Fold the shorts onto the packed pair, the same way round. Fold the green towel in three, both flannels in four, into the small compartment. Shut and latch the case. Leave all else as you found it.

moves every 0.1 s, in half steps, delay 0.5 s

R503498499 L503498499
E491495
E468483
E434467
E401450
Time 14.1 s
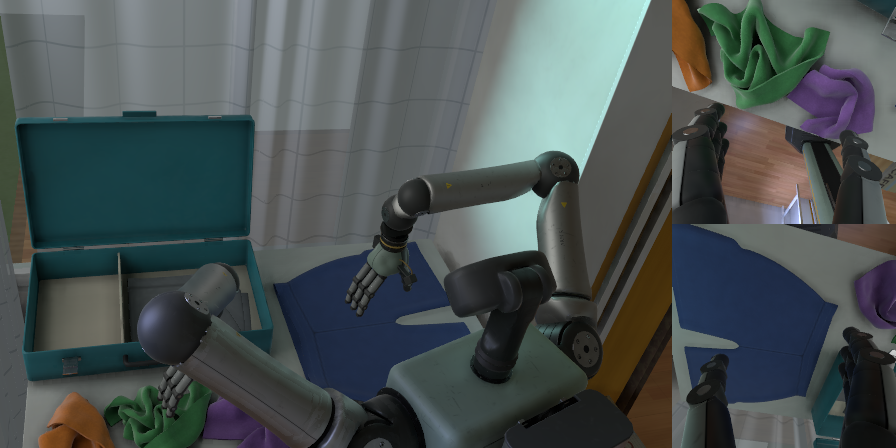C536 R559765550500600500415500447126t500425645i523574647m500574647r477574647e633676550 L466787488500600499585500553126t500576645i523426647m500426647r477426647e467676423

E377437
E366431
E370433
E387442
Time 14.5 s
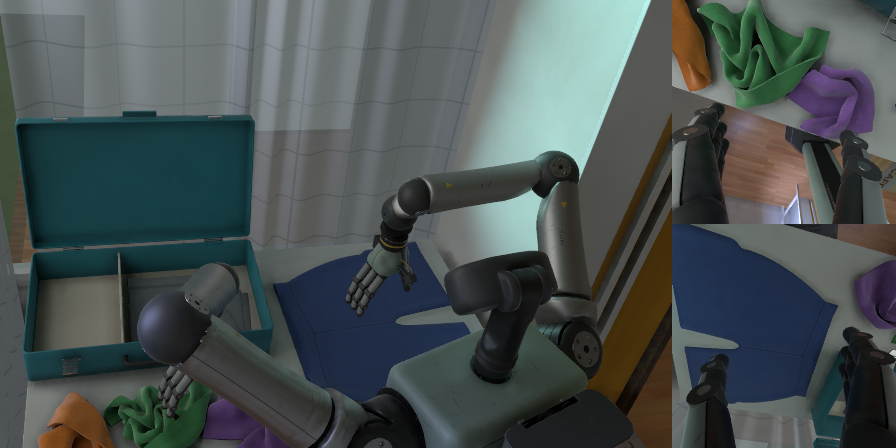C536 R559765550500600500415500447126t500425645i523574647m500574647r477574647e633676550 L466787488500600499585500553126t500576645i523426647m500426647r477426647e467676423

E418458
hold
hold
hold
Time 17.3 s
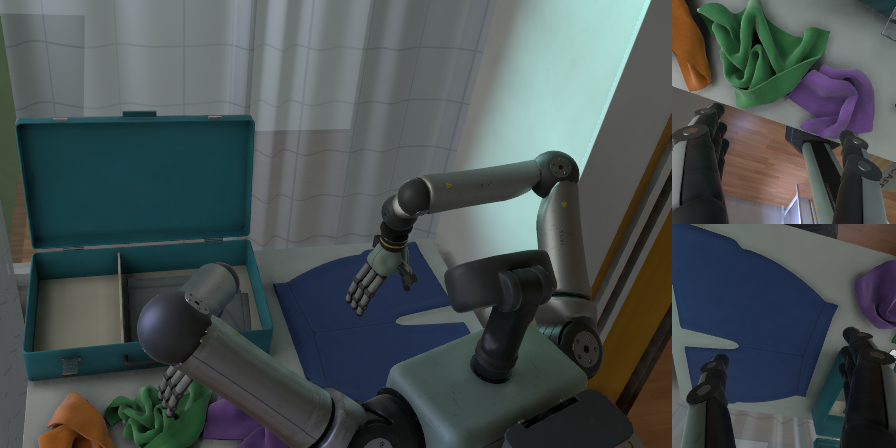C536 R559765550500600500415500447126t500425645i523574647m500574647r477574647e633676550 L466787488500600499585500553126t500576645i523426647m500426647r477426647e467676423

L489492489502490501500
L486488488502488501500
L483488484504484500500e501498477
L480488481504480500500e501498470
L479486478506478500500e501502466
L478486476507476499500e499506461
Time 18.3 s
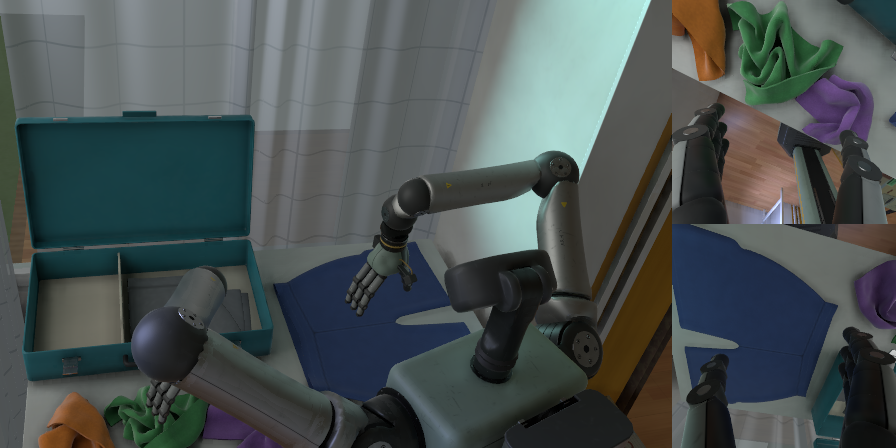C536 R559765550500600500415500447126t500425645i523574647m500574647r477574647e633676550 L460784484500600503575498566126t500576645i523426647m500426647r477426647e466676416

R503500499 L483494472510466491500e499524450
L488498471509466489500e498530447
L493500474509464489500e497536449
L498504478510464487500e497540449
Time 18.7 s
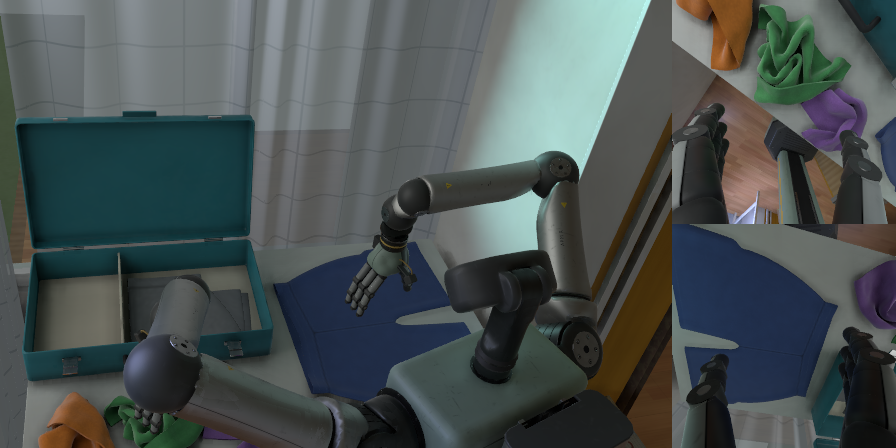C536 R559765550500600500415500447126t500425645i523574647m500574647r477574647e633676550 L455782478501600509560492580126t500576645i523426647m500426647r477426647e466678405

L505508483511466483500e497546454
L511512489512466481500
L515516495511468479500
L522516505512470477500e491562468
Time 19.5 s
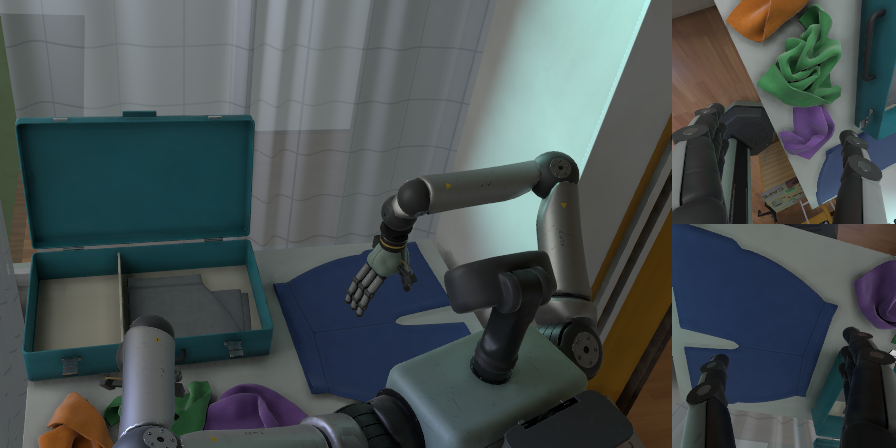C536 R559765550500600500415500447126t500425645i523574647m500574647r477574647e633676550 L453784470513595528508471595126t500576645i523426647m500426647r477426647e466694381

L557512545506484470500e478578511
L562508549503488471500e479572526
L567504553502490473500e478568532
L572500557501494472500e477566540
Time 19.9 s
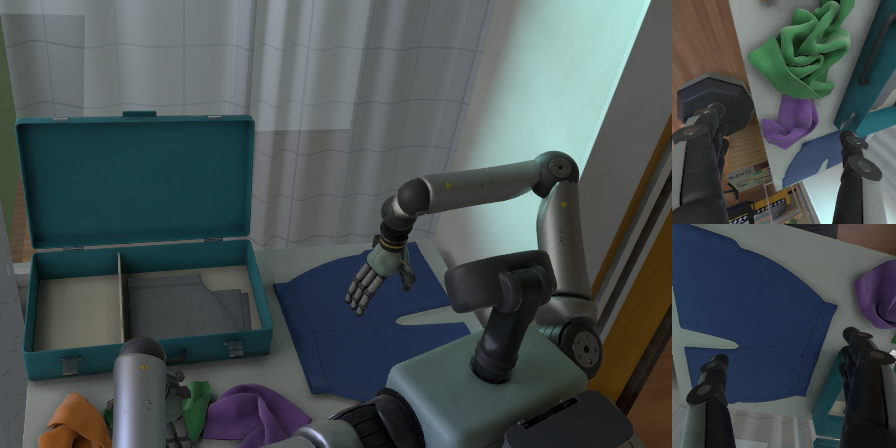C536 R559765550500600500415500447126t500425645i523574647m500574647r477574647e633676550 L459788474524589539483465592126t500576645i523426647m500426647r477426647e464708375

L578494558500498474500e477556551
L585488563497500475500e473546567
L588486560494502478500e474538576
L583484551492504484500e478528575
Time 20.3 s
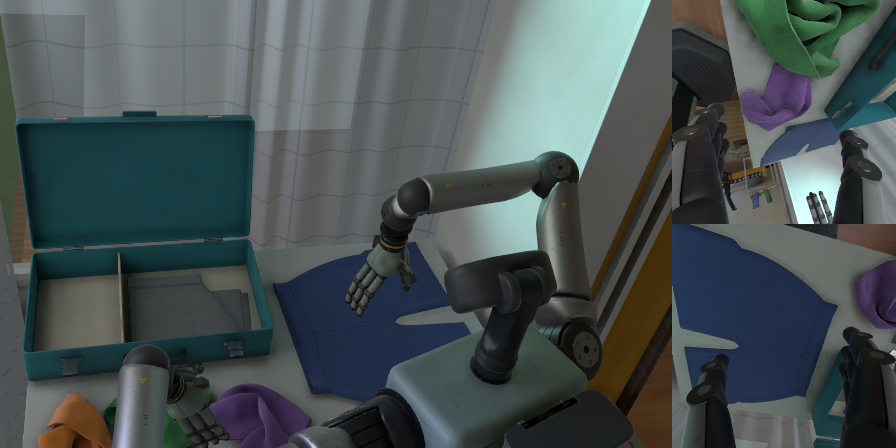C536 R559765550500600500415500447126t500425645i523574647m500574647r477574647e633676550 L472791484538581545465468588126t500576645i523426647m500426647r477426647e460723377

L585482545491508485500e481518579
L581480540489508489500e481502585
L577480534487508495500e485492585
L575482528486508498500e489486584
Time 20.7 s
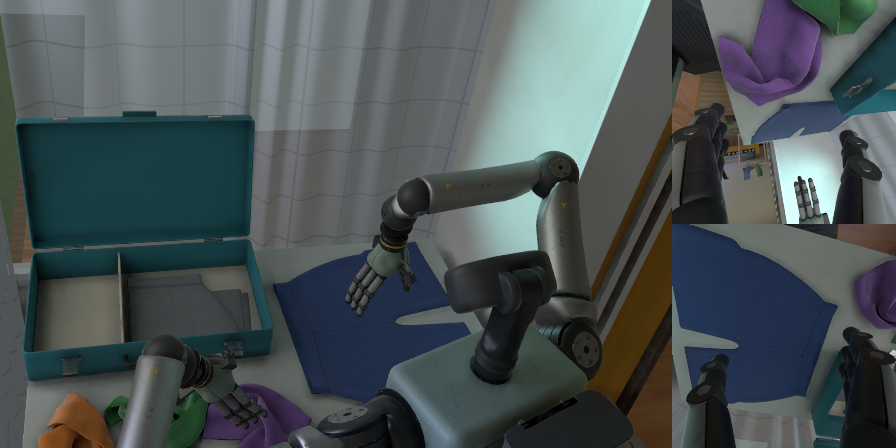C536 R559765550500600500415500447126t500425645i523574647m500574647r477574647e632676550 L489790497551573544458476588126t500576645i523426647m500426647r477426647e455735387

L569486522484508502500e494478584
L564486518484508507500e496462585
L554490511484506508500e499456577
L546492504484504513500e504454571
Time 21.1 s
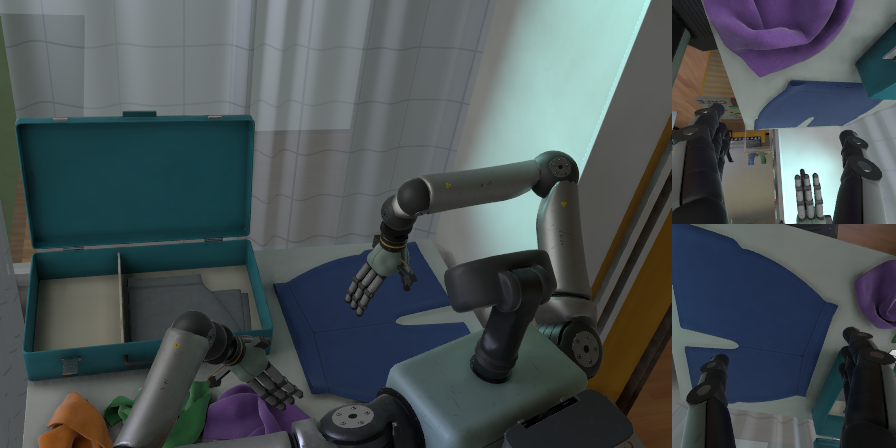C536 R559765550500600500415500447126t500425645i523574647m500574647r477574647e632676550 L506786506560572536461488591126t500576645i523426647m500426647r477426647e451738404

L539494501483502515500e510444567
L530498499484502517500e513442564
L520498498485500520500e517442559
L513500495487498521500e521438550
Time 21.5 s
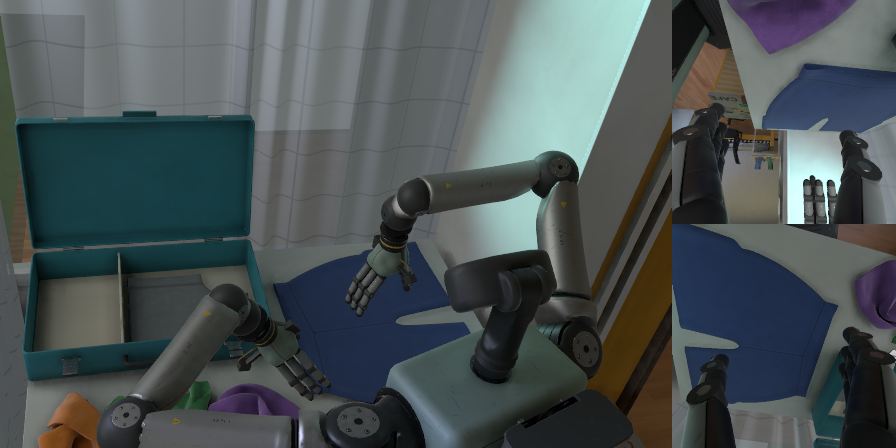C536 R559765550500600500415500447126t500425645i523574647m500574647r477574647e632676550 L520783511560577523466498594126t500576645i523426647m500426647r477426647e449733422

L507500494486496523500e522436546
L500500494488494523500e528438544
L493498495490494524500e525440534
L487498495491494522500e530442532
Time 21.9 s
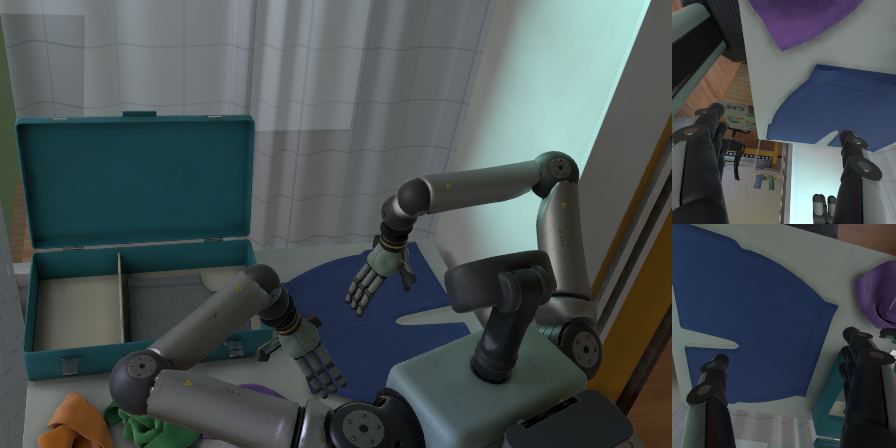C536 R559765550500600500415500447126t500425645i523574647m500574647r477574647e633676550 L527783511550586513468505594126t500576645i523426647m500426647r477426647e451722436

L483498493491492522500e529444525
L483498493494492521500e528450520
L483496495494492519500e527454518
L480494496496492520500e526456515
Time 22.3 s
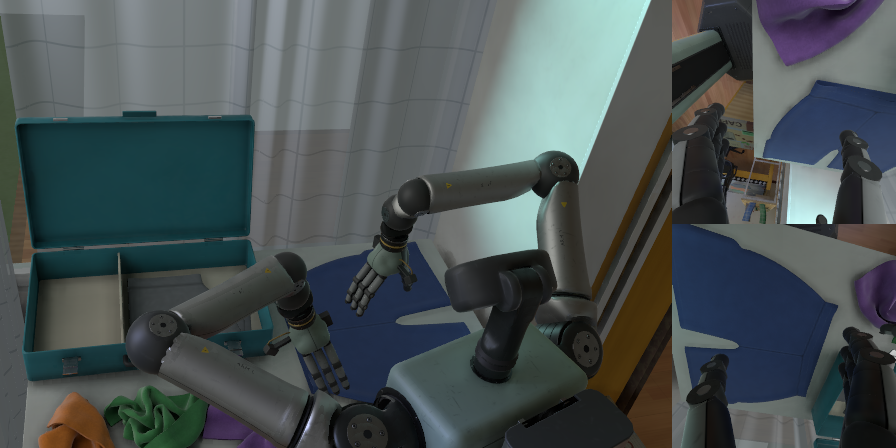C536 R559765550500600500415500447126t500425645i523574647m500574647r477574647e632676550 L527783510535594506463508593126t500576645i523426647m500426647r477426647e456708446

L480494496497492518500e525462512
L483494495497492514500e522468509
L483494495497492512500e520472508
L486494497499494513500e517476507
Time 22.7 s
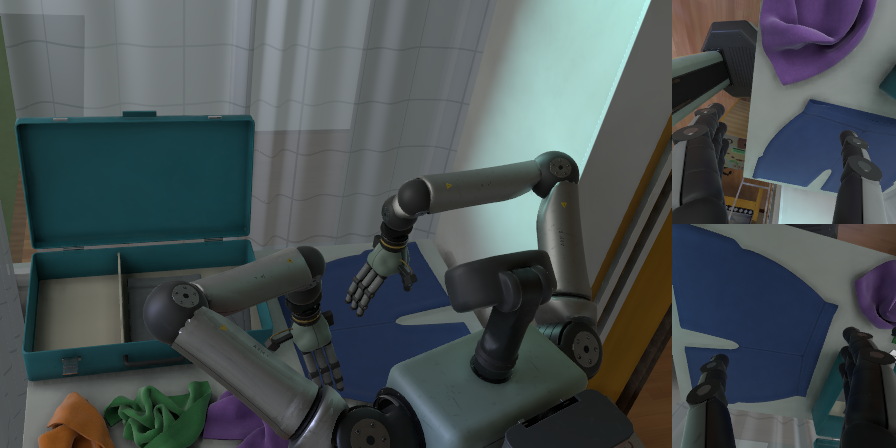C536 R559765550500600500415500447126t500425645i523574647m500574647r477574647e633676550 L523783509519598502457506590126t500576645i523426647m500426647r477426647e462696450

L489494495500496511500e515482506
L493494497500498506500e511488505
L494498498498498504500e507494505
hold
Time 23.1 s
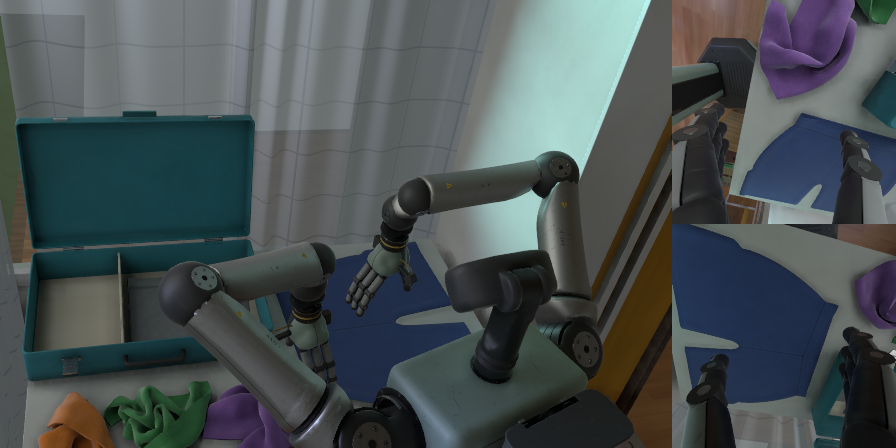C536 R559765550500600500415500447126t500425645i523574647m500574647r477574647e633676550 L518782508507600500450503587126t500576645i523426647m500426647r477426647e467688453

hold
hold
hold
hold
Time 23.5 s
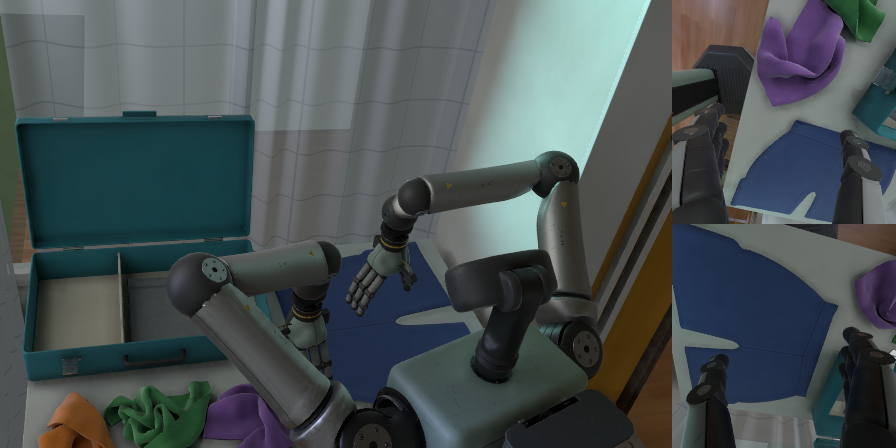C536 R559765550500600500415500447126t500425645i523574647m500574647r477574647e632676550 L515781508501600500448500585126t500576645i523426647m500426647r477426647e470683453

L503496497
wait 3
B500503495
B501511481
B503521463
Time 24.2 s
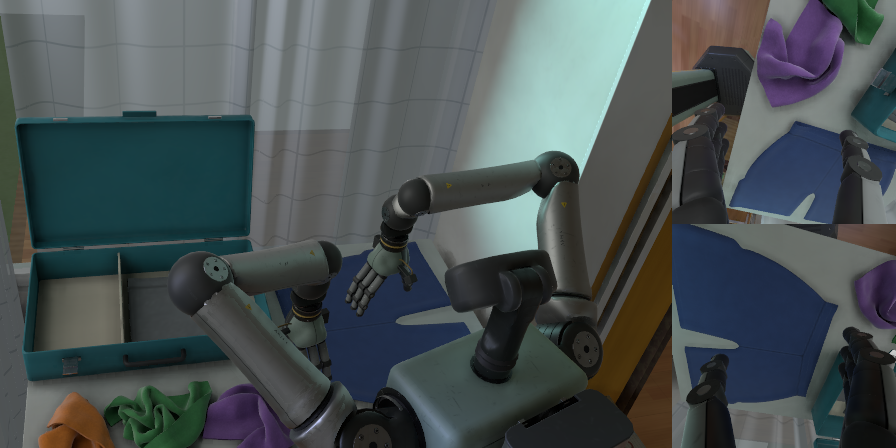C536 R559765550500600500415500447126t500425645i523574647m500574647r477574647e633676550 L515781508500600500448500585126t500576645i523426647m500426647r477426647e471683453

B504529448
B505534439
B505535437
B505532444
B504526454
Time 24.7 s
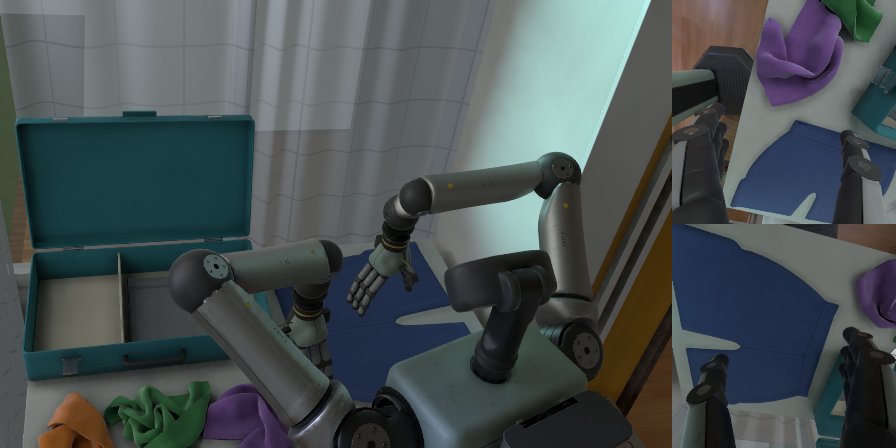C536 R561765550500600500414500449126t500425645i523574647m500574647r477574647e634676548 L516781509500600500450500586126t500576645i523426647m500426647r477426647e469683455

B502516471
hold
hold
hold
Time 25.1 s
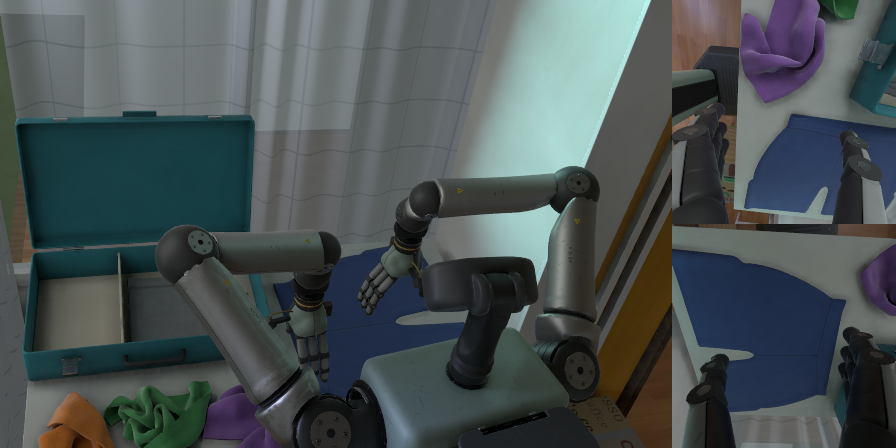C536 R567765549500600500407500464126t500425645i523574647m500574647r477574647e639676535 L516781516500600500465500594126t500576645i523426647m500426647r477426647e462683471

hold
hold
R506498497500494500500 L500500500t500499500i500501500m500501500r500501500
R517500496500486500500t500504500i500496500m500496500r500496500 L504500500t500496500i500504500m500504500r500504500
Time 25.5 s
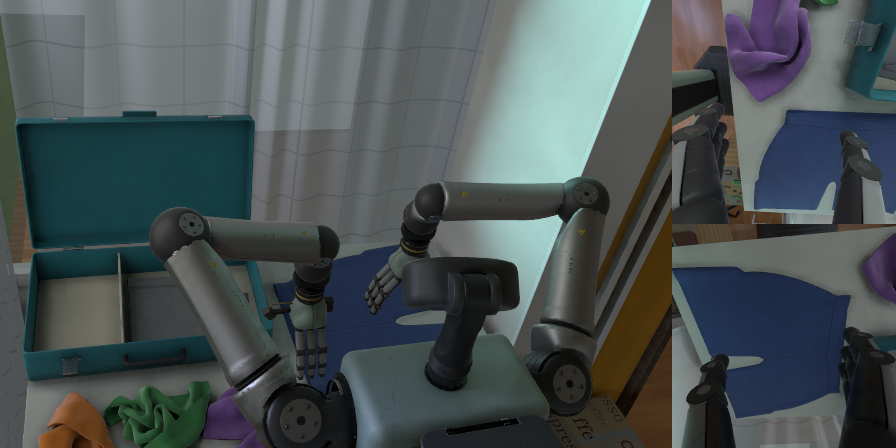C536 R570765548500600500404500473126t500425645i523574647m500574647r477574647e642676528 L516781520500600500474501597126t500576645i523426647m500426647r477426647e459683481

R529500493500478500500t500507500i500493500m500493500r500493500 L508500501t500492500i500508500m500508500r500508500
R539502492500472500500t500510500i500490500m500490500r500490500 L510500503t500490500i500510500m500510500r500510500
R541504492500470500500t500510500i500489500m500489500r500489500 L512502503t500489500i500510500m500510500r500510500
R539508492500470500500t500509500i500489500m500489500r500489500 L510506503t500491500i500510500m500510500r500510500
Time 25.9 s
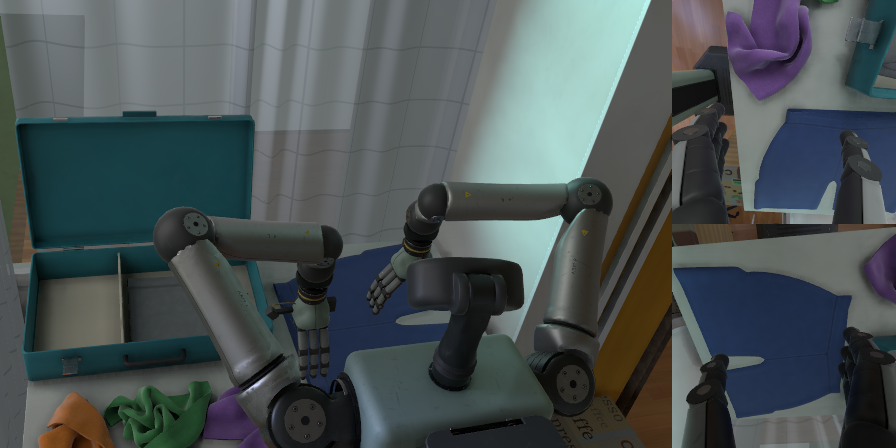C536 R571765548500600500404500473126t500425645i523574647m500574647r477574647e642676528 L517781520500600500474500596126t500576645i523426647m500426647r477426647e459683481

R539510490500470500500t500507499i500489499m500489499r500489499 L510508503t500493500i500511500m500511500r500511500
R539510490500470500500t500506499i500489499m500489499r500489499 L508508503t500494500i500511500m500511500r500511500
R541512490500470500500t500506500i500489500m500489500r500489500e531504489 L510508505t500494500i500511500m500511500r500511500
R541516488500470498500t500507500i500489500m500489500r500489500 L510510505t500493500i500511500m500511500r500511500
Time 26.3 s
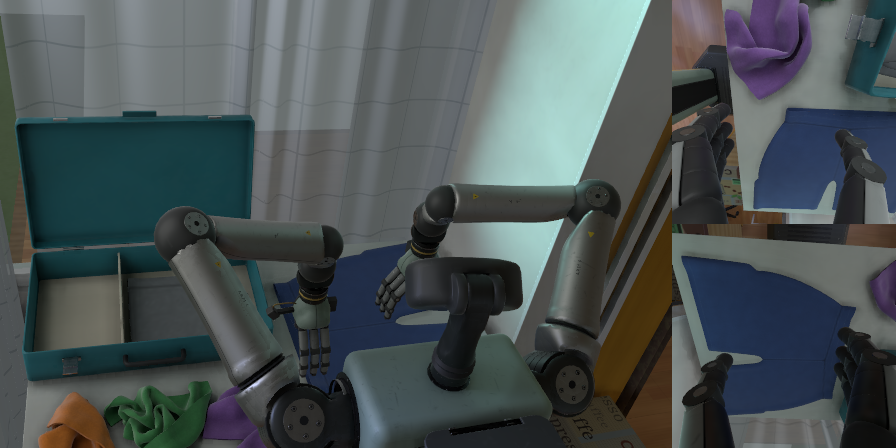C536 R577765547500600500409500459118t500431645i523567647m500567647r477567647e647676526 L518781521500600500474500596117t500569645i523434647m500434647r477434647e460683482

R541516488500470500500t500508499i500489500m500489500r500489500 L510512503t500492499i500511500m500511500r500511500
R541518488500470500500t500509500i500488500m500488500r500488500 L510514503500498500500t500492499i500512500m500512500r500512500
R541520488500472500500t500510500i500488500m500488500r500488500 L510514503t500491500i500512500m500512500r500512500
R541522488500470498500t500510500i500494500m500494500r500494500 L510516503t500490500i500510500m500510500r500510500
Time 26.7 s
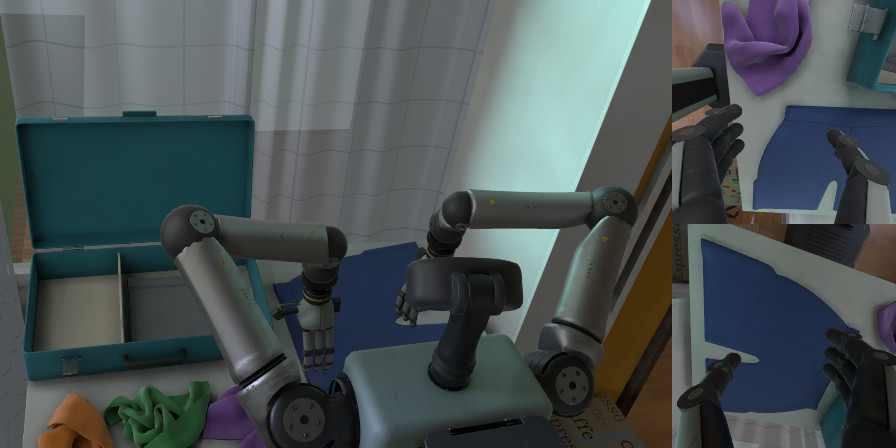C536 R585768546499600500421499439095t500440645i523553646m500553646r477553646e655678524 L520783522500600500474500596095t500559646i523446647m500446647r477446647e462684484

R541522488502470498500t500511500i500495500m500495500r500495500 L510516503t500490500i500505500m500505500r500505500
R544524486500470500500t500510500i500496500m500496500r500496500 L508518503t500490500i500504500m500504500r500504500
R542526486500470500500t500510500e533518487 L508518503t500490500
R544528486500470500500t500502500i500498500m500498500r500498500e534518485 L510520503t500499500i500501500m500501500r500501500
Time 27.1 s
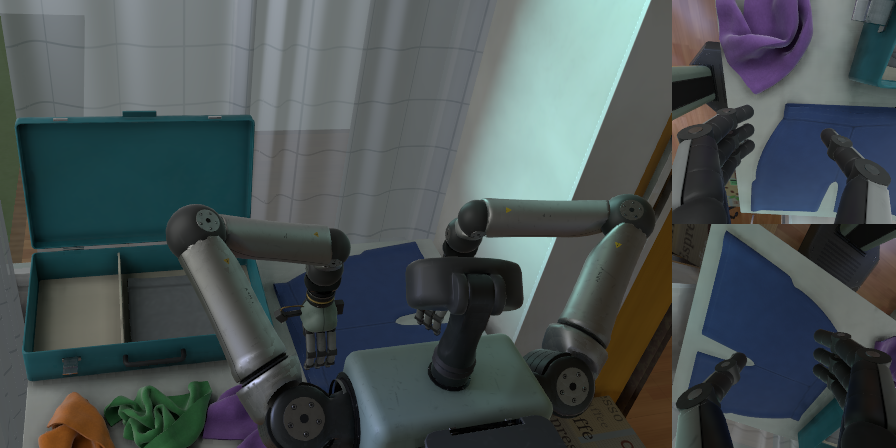C536 R594771544499600500436499423075t500448645i523540646m500540646r477540646e663680522 L522786523500600500473500596075t500552645i523459647m500459647r477459647e464685487

R544528486500470500500t500511498i500493499m500493499r500493499 L510520503t500493499i500505499m500505499r500505499
R544528486500470498500t500502500i500499500m500499500r500499500 L510520503t500498500i500500499m500500499r500500499
R544530486500470498500t500502500 L510522503502498500500t500495500
R542530486500470500500t500501500 L510522505t500493499i500502500m500502500r500502500
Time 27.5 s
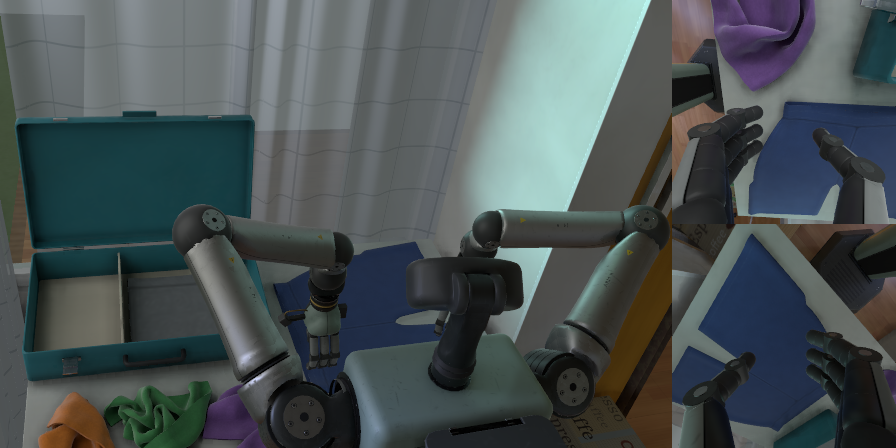C536 R603777542500600500455500411056t500459645i523533647m500533647r477533647e672684520 L524790524500600499473501596056t500542645i523468647m500468647r477468647e466687490

R544532484500470500500t500502500i500502500m500502500r500502500 L510524503t500486497i500506499m500506499r500506499
R546534485500472500500 L510524503t500499500i500499501m500499501r500499501
R546542485500474498500 L510528503
R544550484502476498500 L510532503t500505501i500496501m500496501r500496501e514518518
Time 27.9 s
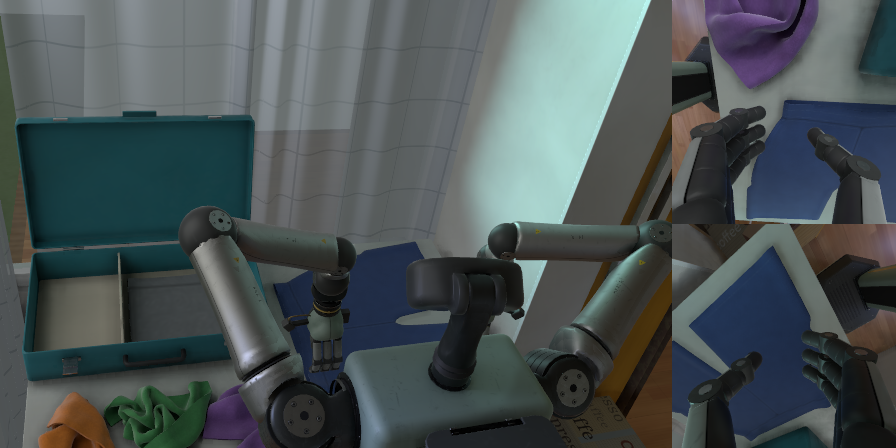C536 R613783539500600500477500403044t500467644i523528646m500528646r477528646e680689516 L527794525500600499473501596047t500536645i523471646m500471646r477471646e468690493

R544560484500478500500e538566482 L508538503500500498500e514522518
R546566483500478500500e538580478 L510544503
R544566482500480498500e537576476 L510544503
R540562484502482498500e529564473 L508542501
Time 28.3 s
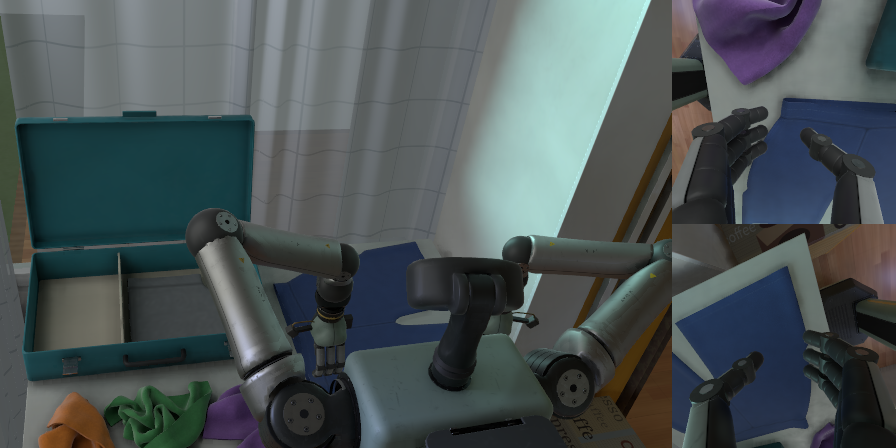C536 R623791537500600500499500400045t500467645i523530646m500530646r477530646e689697512 L529800527499600500472500596036t500527644i523474646m500474646r477474646e470694496

R531550487502486498500e518548478 L504532500
R519534490500490500500e514530483 L502520500
R509516493e503514494 L500510498
L500504498
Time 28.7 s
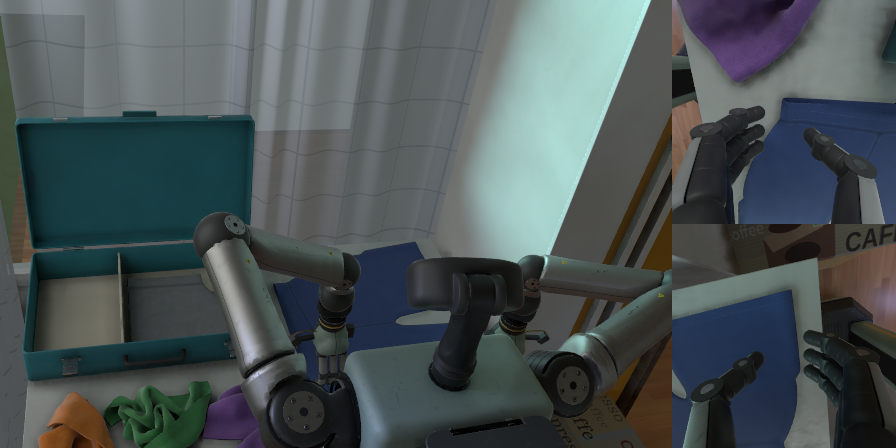C536 R633804534499600500517500401045t500468645i523531646m500531646r477531646e697711507 L531808528500600500472500596044t500532645i523470647m500470647r477470647e473698500

R500498498
hold
hold
R498502500 L498502498
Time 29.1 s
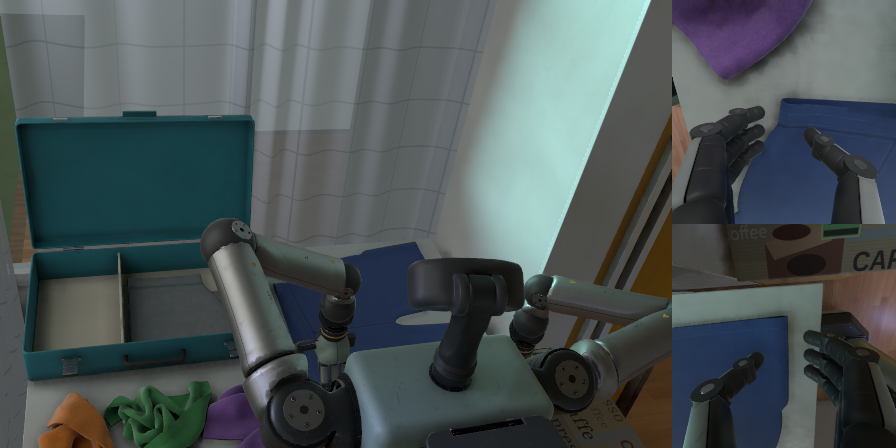C536 R640816532500600500528500404045t500468645i523531646m500531646r477531646e702723501 L533816529500600500472500596045t500532645i523470647m500470647r477470647e475703503

R498506502 L498506498
R498512502 L498512500
R498516504e495508510 L498516500
R498516504 L498518500
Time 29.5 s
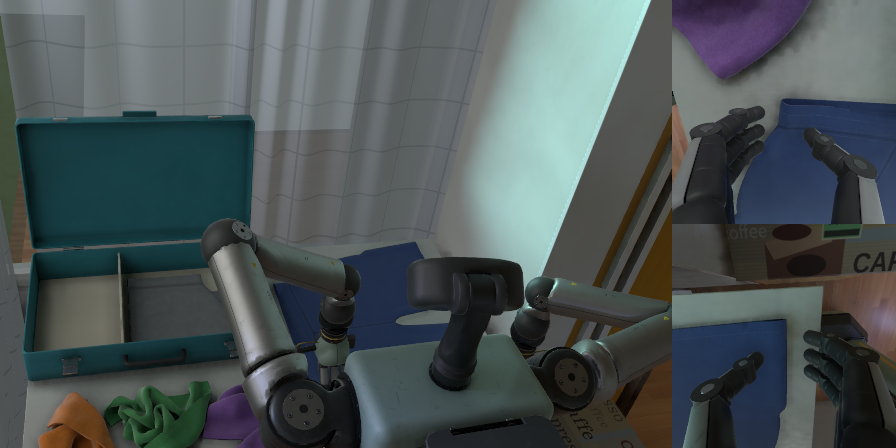C536 R640816532500600500528500404045t500468645i523531646m500531646r477531646e703723501 L533816529500600500472500596045t500532645i523470647m500470647r477470647e475704504

R498514502 L498514500
R496510502 L498510500
R496506502 L498508500
R498502500
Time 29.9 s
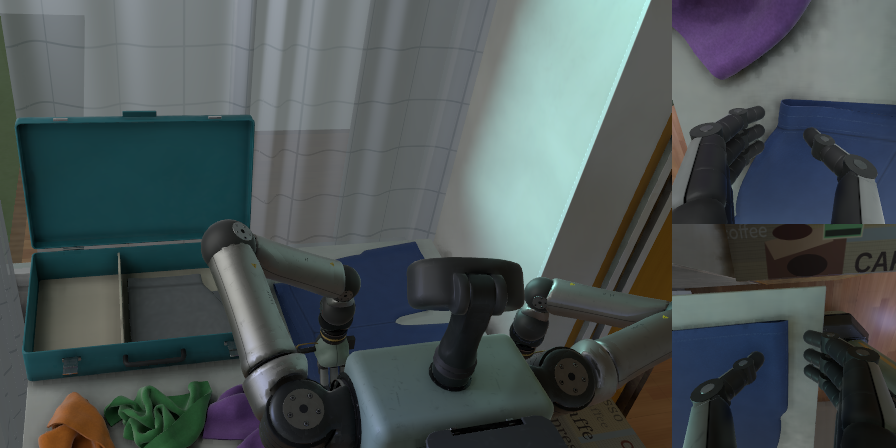C536 R640818532500600500528500404045t500468645i523531646m500531646r477531646e702723502 L533818529500600500472500596045t500532645i523470647m500470647r477470647e475705504

L498500498
hold
hold
hold
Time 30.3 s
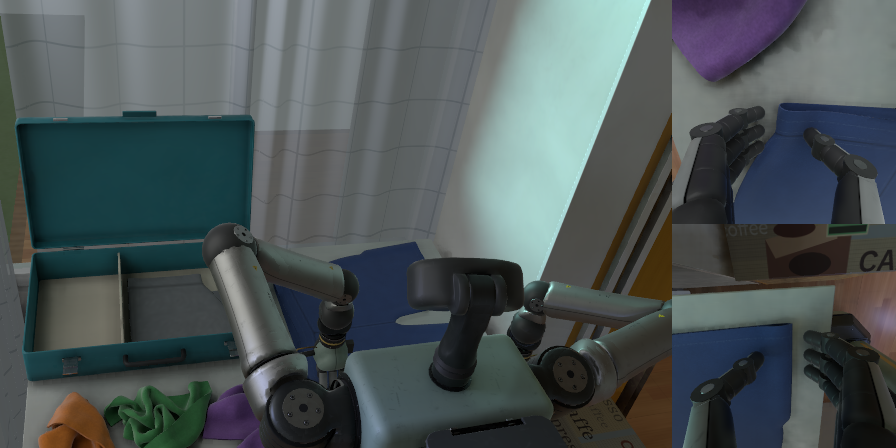C536 R640822533500600500528500404045t500468645i523531646m500531646r477531646e701724503 L533821529500600500472500596045t500532645i523470647m500470647r477470647e476707505

hold
R498496496
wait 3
L498500498
R500500498 L498502498
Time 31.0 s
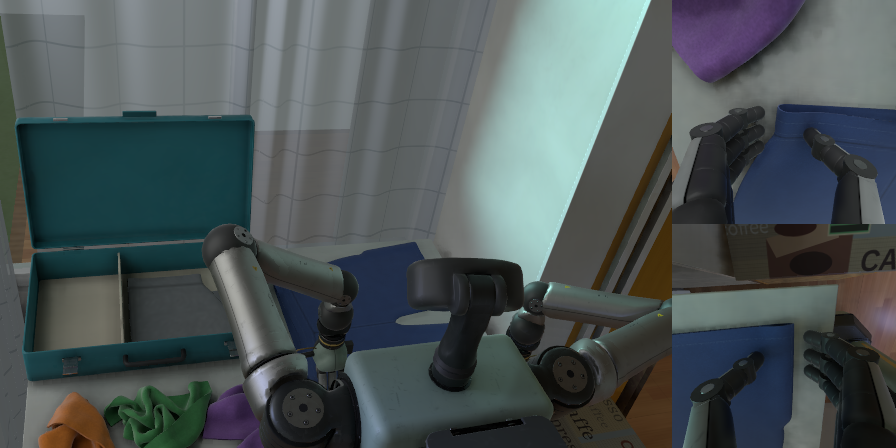C536 R640822534500600500528500404045t500468645i523531646m500531646r477531646e701724504 L532822529500600500472500596045t500532645i523470647m500470647r477470647e476708505

R500502498 L498504498
R498504498 L500504498
L500504498
R498502498 L498504498
R498504498 L498504498
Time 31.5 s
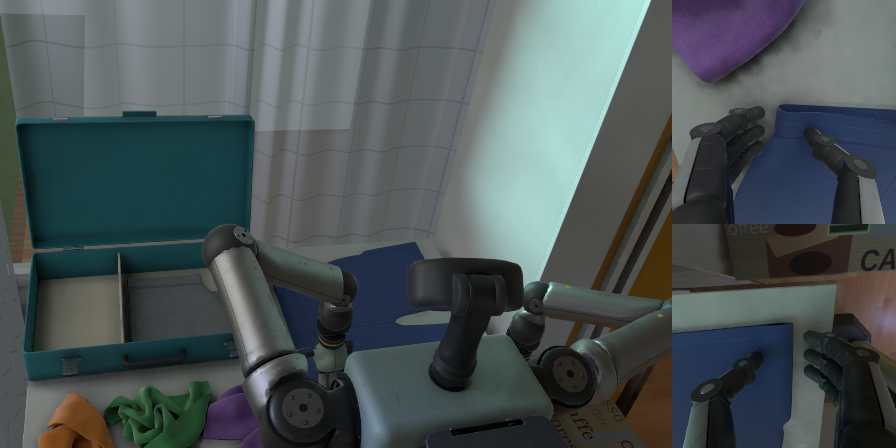C536 R640822533500600500528500404045t500468645i523531646m500531646r477531646e701724504 L532822529500600500472500596045t500532645i523470647m500470647r477470647e476708505

L498504498
R500502496
L498502498
hold
